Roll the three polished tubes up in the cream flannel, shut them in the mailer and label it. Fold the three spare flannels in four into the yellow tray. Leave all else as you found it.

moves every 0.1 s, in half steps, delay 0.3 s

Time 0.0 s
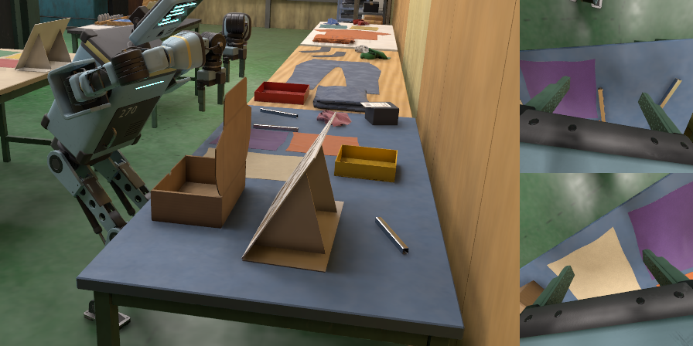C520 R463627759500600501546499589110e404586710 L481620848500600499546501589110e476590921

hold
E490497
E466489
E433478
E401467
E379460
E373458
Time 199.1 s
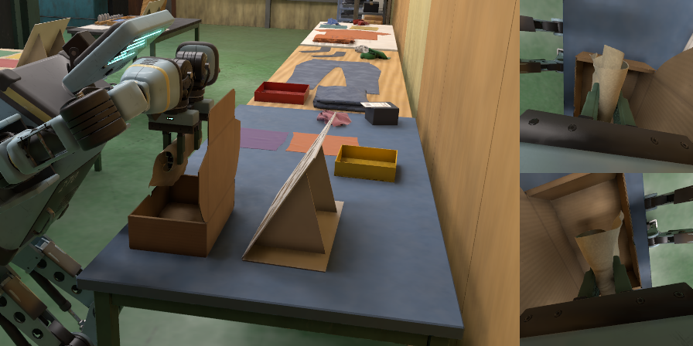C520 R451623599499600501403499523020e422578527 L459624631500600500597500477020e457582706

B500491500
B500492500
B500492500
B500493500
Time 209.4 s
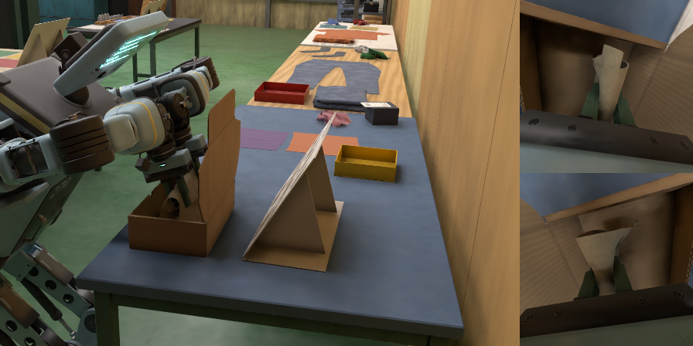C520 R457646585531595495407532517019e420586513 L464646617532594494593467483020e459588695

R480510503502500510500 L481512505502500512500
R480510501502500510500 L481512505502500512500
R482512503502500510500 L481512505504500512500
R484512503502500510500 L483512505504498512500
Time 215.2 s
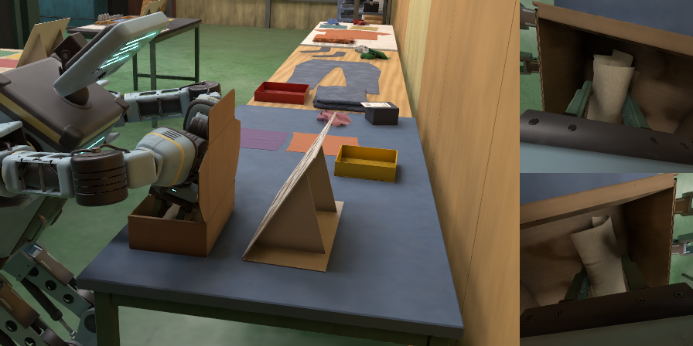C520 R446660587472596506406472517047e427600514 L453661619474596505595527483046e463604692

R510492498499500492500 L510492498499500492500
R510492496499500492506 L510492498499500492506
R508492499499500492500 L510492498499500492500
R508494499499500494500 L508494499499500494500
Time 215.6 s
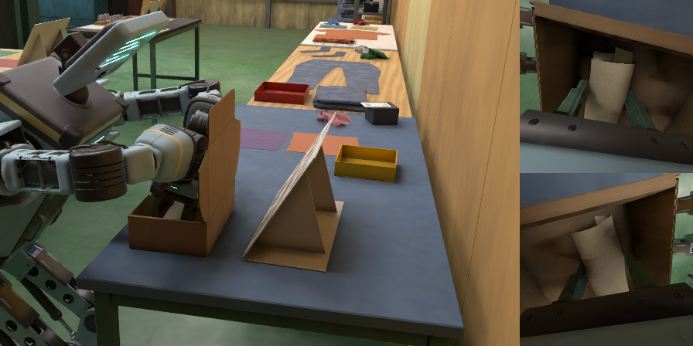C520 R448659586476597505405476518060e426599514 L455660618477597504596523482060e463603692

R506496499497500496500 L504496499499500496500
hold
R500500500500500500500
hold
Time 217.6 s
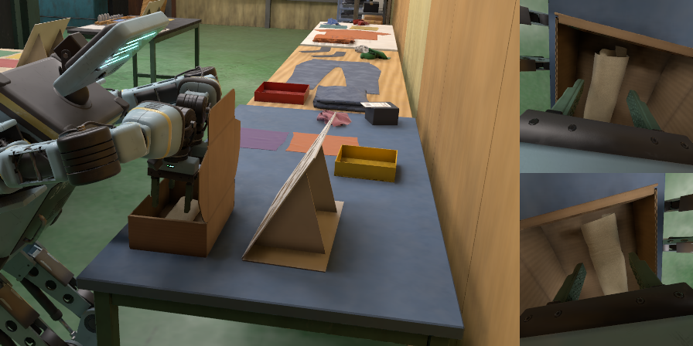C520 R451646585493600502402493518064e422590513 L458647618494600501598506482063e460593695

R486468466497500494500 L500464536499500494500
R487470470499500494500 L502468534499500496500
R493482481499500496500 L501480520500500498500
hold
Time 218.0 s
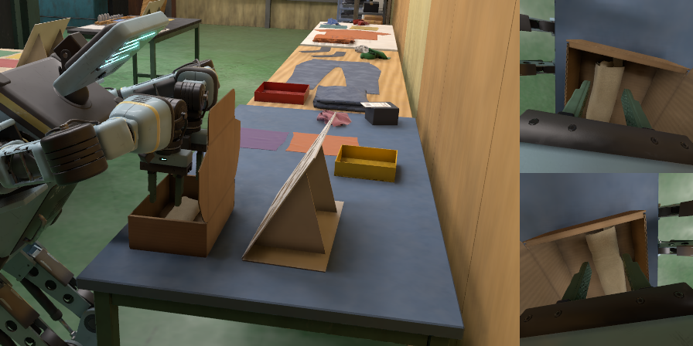C520 R448639578498600501402498518050e415588507 L457640626498600500598502481051e458589704

L500502500
R500500500
L498500500
R500490500e508510499 L500490500e506510497
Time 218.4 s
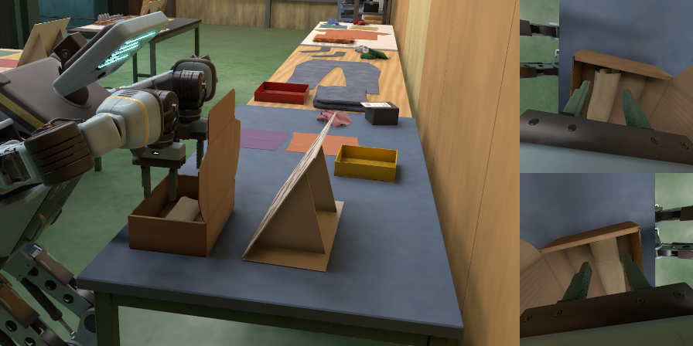C520 R446636574500600500402500518050e413587504 L457636630500600500598500481051e457588706

R500476500e516520499 L500476500500500498500e511520494
R500464500e518516501 L500462498e511514492
R500452502500500498500e515506506 L500452498e508502489
R500448500e513498508 L500448500e504496489
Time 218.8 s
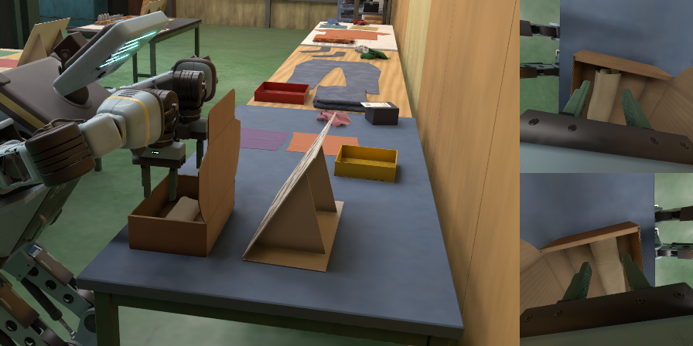C520 R446634574500600500402500518050e414589504 L457634630500600500598500481051e458590706

R500454500e509492507 L500454502e503490491
R500460500e507484507 L502458500e499482494
R500460500e505482507 L500460498e499480494
R500458500e505480507 L500458498500500498500e499480492
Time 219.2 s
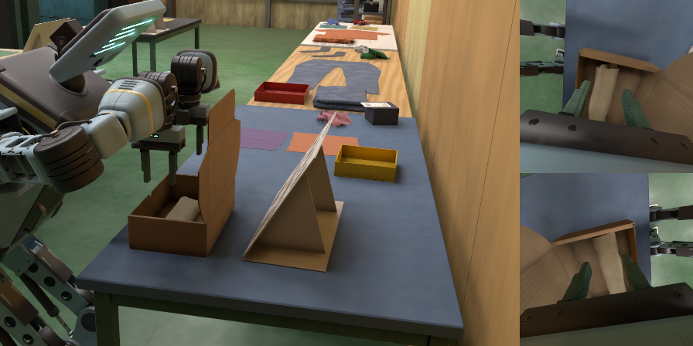C520 R446623574501600500402501518050e417589505 L457624630500600500598500482051e459589704

R500462500e503482508 L500460500e497480494
R500462500e504484510 L500462500e497482494
R500466502e504486510 L502468500e497486492
R502478500e502494510 L502478500500500502500e495494495
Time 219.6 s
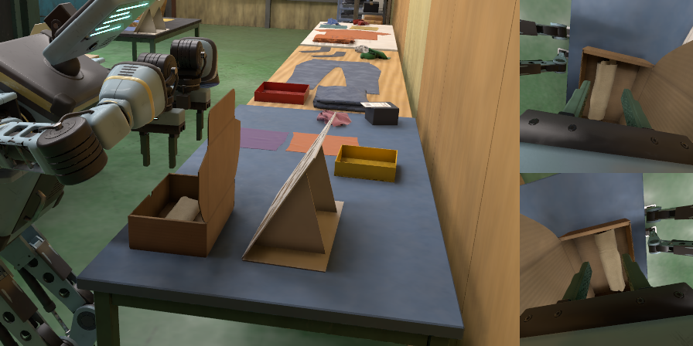C520 R446614574501600500402501518050e418585507 L457614630501600500598499482051e459585702

R502494500e503510508 L500494500e499510492
R502502500500500502500e505512507
R500504500 L500504500
hold
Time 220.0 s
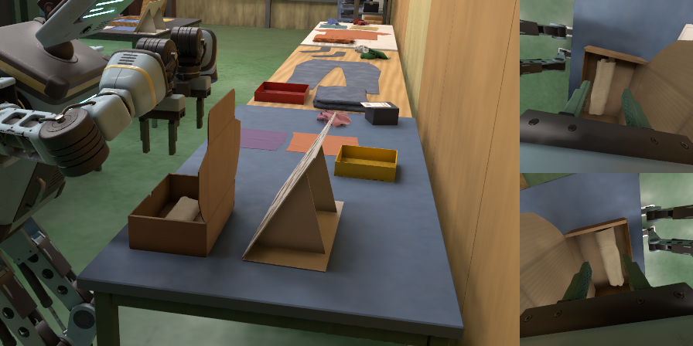C520 R446607574501600500402501519050e419584509 L457608630500600500598500482051e458583700

hold
R498490466498500500496e471472470 L513490532500500500495e490472540
R501482431500500500491e443450447 L527480565500500502490e478446577
R508478424e437452447 L533476568e472444579
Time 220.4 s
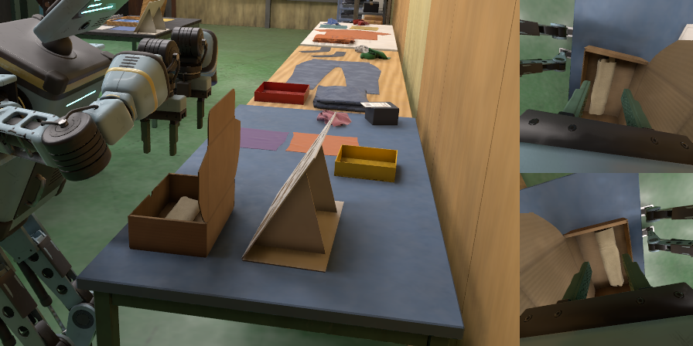C520 R446608574500600501402500519050e419585509 L457609630500600500598500482051e458584700

R513482433500500500495e450462464 L536480557500500500495e473452561
R522486446e466468479 L539484540e478460542
R530490459500500500496e487486492 L543490525500500500496e485470521
R538492472 L544492511e491474506
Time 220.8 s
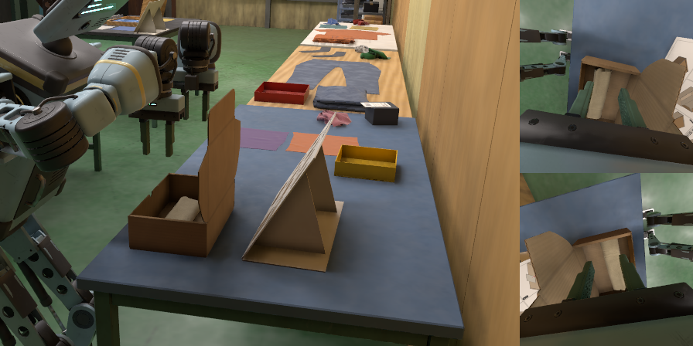C520 R447605561500600500402500519036e407575499 L463605642500600500598500482036e453573715

R545498480498500500496e501470508 L549498500500500500497e496478490
R554496483e507462515 L556496493e503486481
R560494484500502498496e517482519 L563494492500500498496e508490472
R568504485 L571502488500500500500
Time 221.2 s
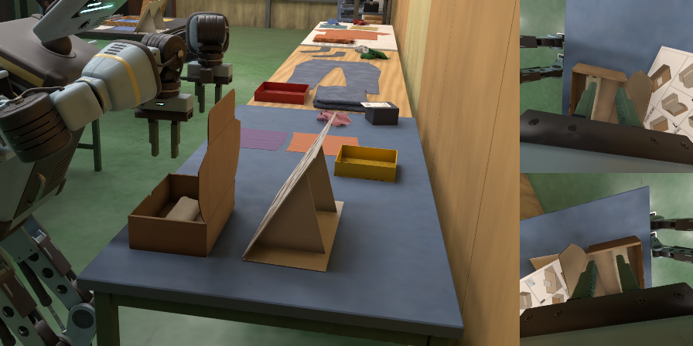C520 R453603553500600501402500518032e405574498 L471603647500600500598500481032e451568718

R570498485500500498500 L573498486
R543498491 L545500491
hold
hold
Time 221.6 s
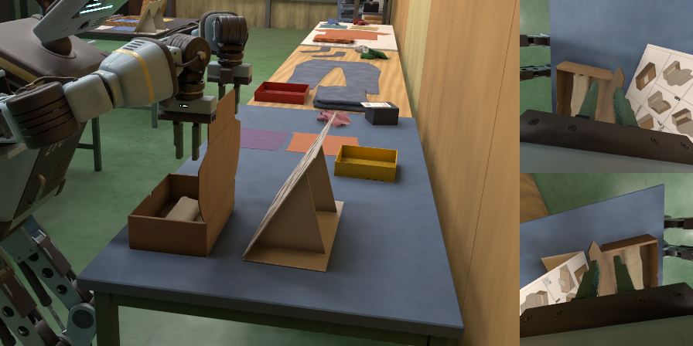C520 R469603549499600500402499519024e411569504 L487603645499600500598501481025e453567709

L498498502
R500502500 L500502500
R496512503 L496512501
R492524503500500500494 L490522504500500500494
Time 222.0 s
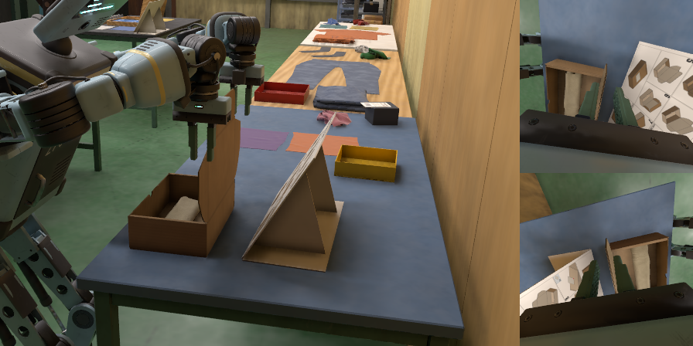C520 R472602549500600500402500519024e412569505 L491603644500600500598500481025e453567708

R494530503 L492530503
R498534500500500500491 L498534500500502500489
R500540500 L500540500
R500542500 L500542500500500500500
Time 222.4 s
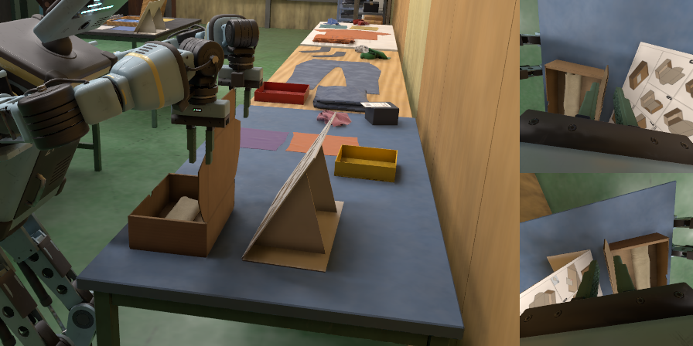C520 R471606549500600500402500519018e411572504 L490606645500600500598500481019e454569710

R498526500 L500526500
L500508500
R500500500
hold
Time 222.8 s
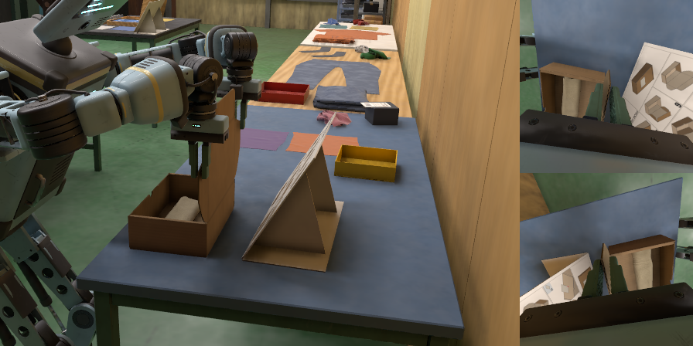C520 R471615549500600500402500519012e411575502 L489615645500600500598500481013e454573711

R500500500500502500503 L500500500500498500503
R496500501500510500500e495494497 L496500501500490500500
R490500502500518500495e493490497 L490500502500482500494e497494507
R488498504500522500500 L488500502500478500500e495492509
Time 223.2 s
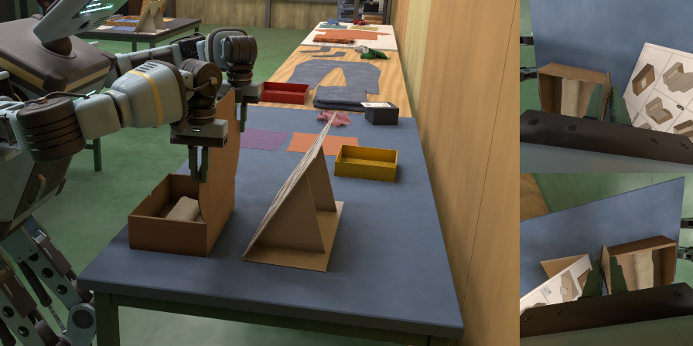C520 R471615549500600500402500519013e411575502 L490615645500600500598500481013e454573711

R488498504500522500497 L488498500500478500500e497490505
R488502504500522500500 L488502500500478502500
R488500504500522500500 L488498500500476500500
R488500504500522500500 L488500500500476500500
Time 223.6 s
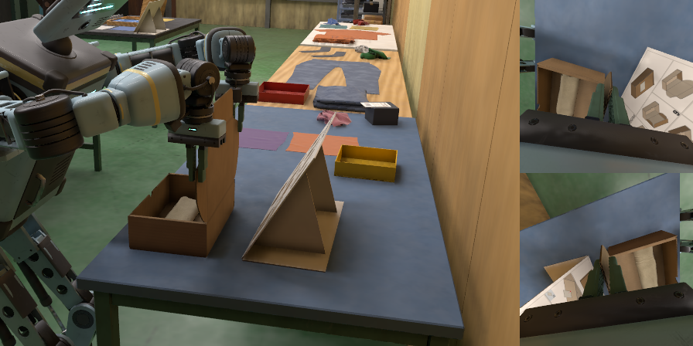C520 R469615550500600500405500532009e410574501 L488615645500600500600500495009e453572713

R489500506500522500500 L488500500500478500500
R491500508500522500500 L489500498500478500500
R491500508500524500497 L488500498500478500500
R489500508500524500500 L487500496500478500500
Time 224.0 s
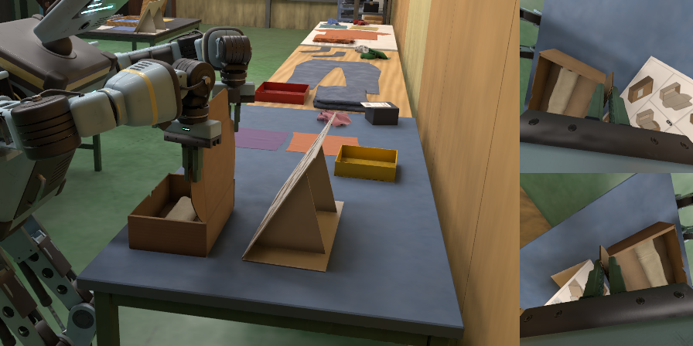C520 R467615551500600499412501548010e409574501 L485615645500600500599500512010e453572714

R489500508500522500504 L489500496500478500500
R491500508500522500500 L489500496500478502500
R491500508502522502500 L489498496500476502500
R491500510502522502500 L489498496500476500500
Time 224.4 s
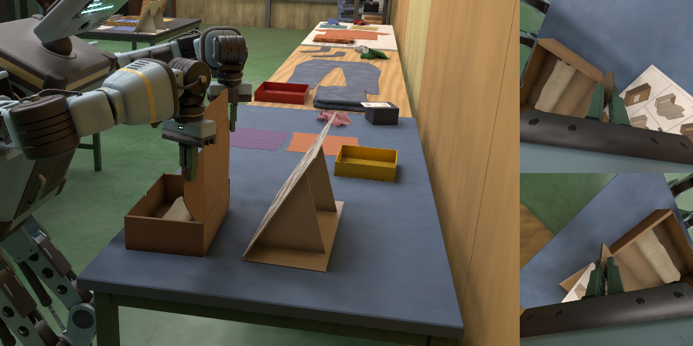C520 R464615552501600499422501563006e408574500 L483615645500600500596500529010e453572714

R491500510500524500500e500490502 L489500494498478500500
R494500511500524500500 L489500492498478502500
R494500511500522500500 L489500492500478502500
R494500511500522500500 L489500492500478500500
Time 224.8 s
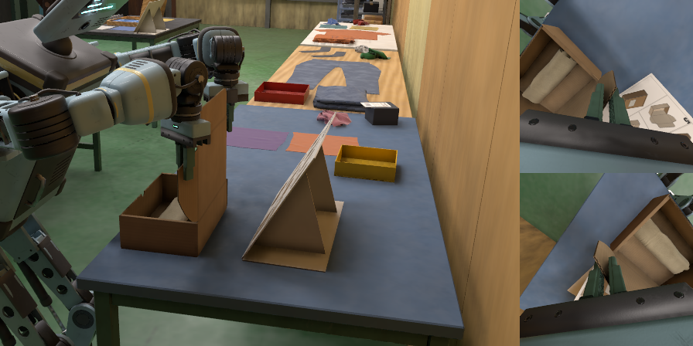C520 R463615554500600499434500575009e408573500 L480615644500600500589499545010e453571715

R494500513500522500500 L490500489498476500500
R494500515498522500500 L490500489498476500500
R496500515498522500500e507500505 L490500489498478500500e499490494
R496500513500522500500e505492505 L490500489500478502500e502492498
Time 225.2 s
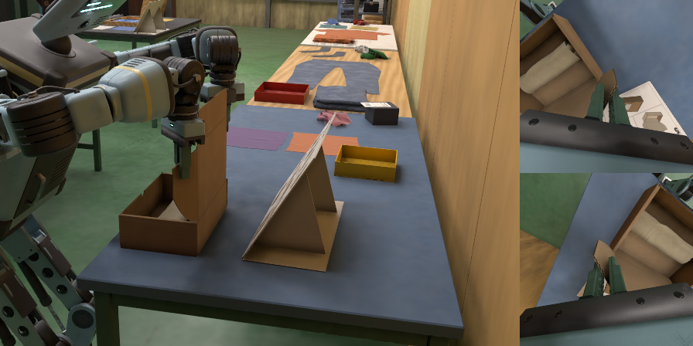C520 R461615555500600500449500586010e408572500 L478615642500600500580499560010e453570714

R496500513498520500500e503492504 L490500489500480502500e501494492
R498500511498512500500e505494507 L494500491500488500500
hold
hold
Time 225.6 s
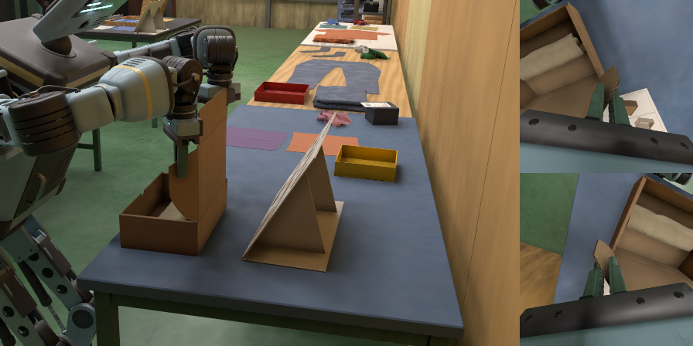C520 R460615557500600500464500593009e408572501 L476615641500600500568500573009e452569713

hold
R498500512498510500500 L492500489502490500500
R493500519498522500500 L485500484502478500500
R492500524498526500500 L483500481502474500500
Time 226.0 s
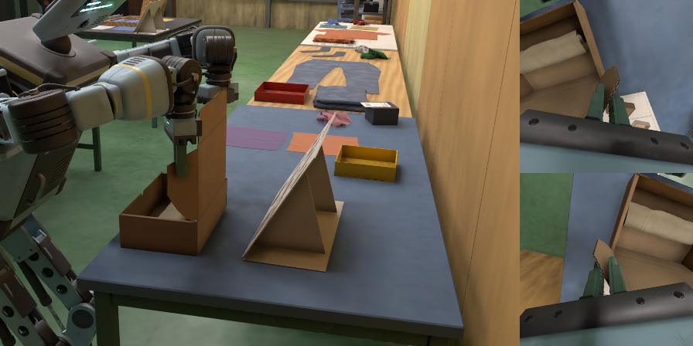C520 R460615558500600500469500595009e408572501 L476615640500600499565501576009e452569714

R494500525496526501500 L485500480502474502500
R496498525496524501500 L486498478504476501500
R496498527496522501500 L486498476504478499500
R497500529494520501500 L486500474506478499500
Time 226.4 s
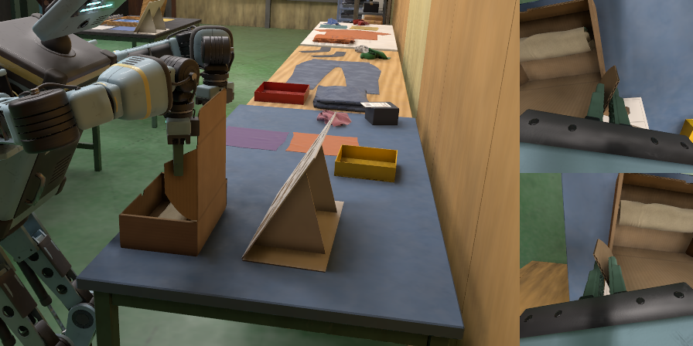C520 R458615561500600501490499599009e409571501 L474615638500600498547502588009e452568713

R499498533494520501500e520480525 L485500472506478499500
R502498534492522501500 L487500470508478499500e505480459
R503500528494526501500 L491500471506476499500
R505500530498522500500 L493498467504478499500
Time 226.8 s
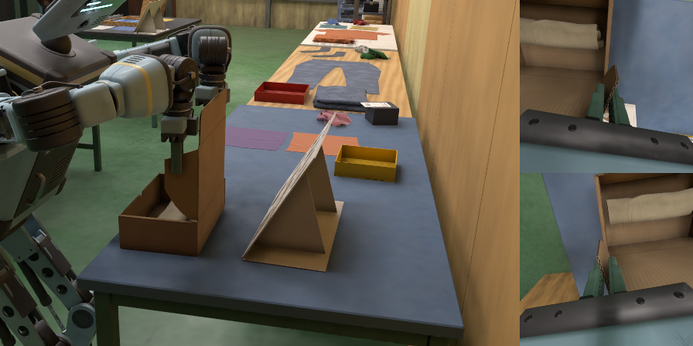C520 R457615566500600502510498599009e411569504 L471615634500600497527503596009e453567710

R505500532500516502500 L493500467504486499500
R505500530500506502496 L494502475504498499500
L495502483
hold
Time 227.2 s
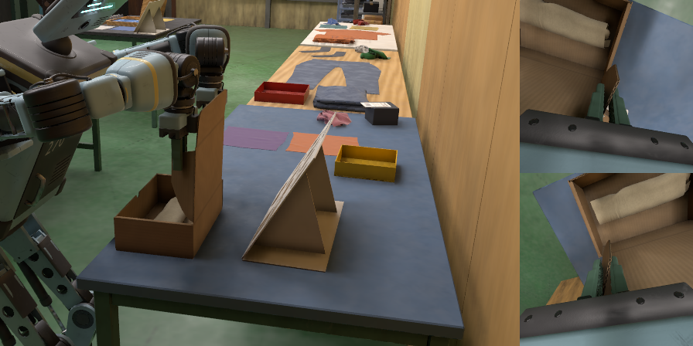C520 R458615569501600499530501595013e413568507 L471615630499600497507503600009e454565706

hold
hold
R501500504502496500496 L499500496500502500500
R501500504502496500508
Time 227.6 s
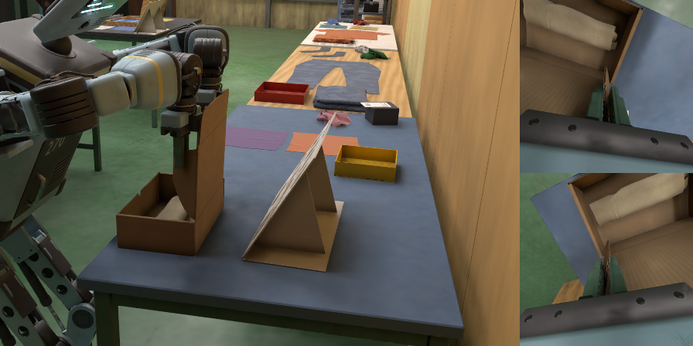C520 R459615572499600499530501595010e415567509 L470615628500600500508500600010e454565703

hold
hold
hold
hold
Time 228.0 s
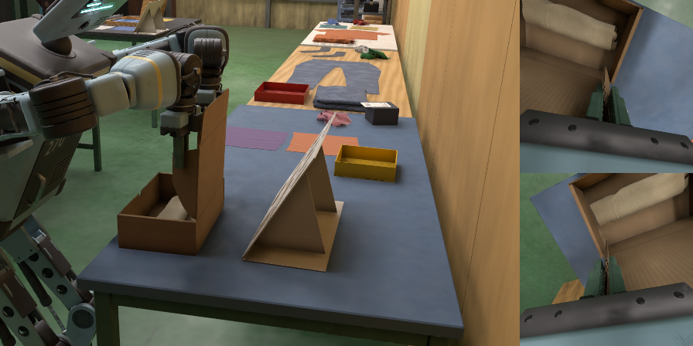C520 R459615572500600499530501595010e415567509 L470615628500600500507500600011e454565703

R500500500500500500500 L500500500500500500500
hold
hold
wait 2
R500500502500498500515 L500500498498502500515
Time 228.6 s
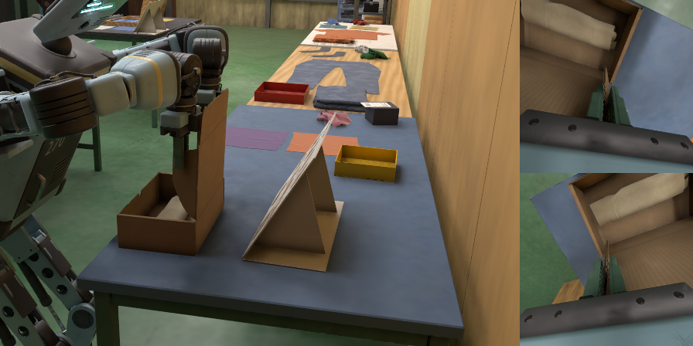C520 R459615571500600499530501595009e415567509 L470615628501600501507499600010e454564703

hold
hold
hold
R502500500500500500516 L502500500500500500515
hold
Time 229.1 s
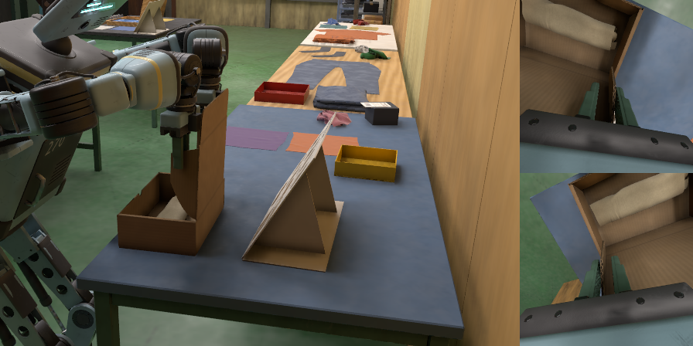C520 R459615572500600499530501595025e415567509 L470615628501600500507500600025e454565703

hold
hold
R500500500500500500515 L500500498500500500516
hold
